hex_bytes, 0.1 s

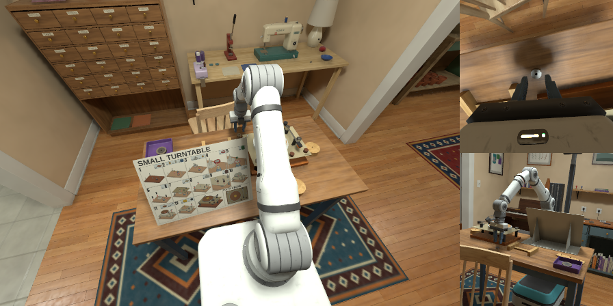R 56 690 724, 0 100 1, 99 -1 11, 35. Base. Head -11 51. Camera 1546, 0 78 62, 100 0 0

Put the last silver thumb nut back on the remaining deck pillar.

7FC7FE827800800800AD9800800800800800
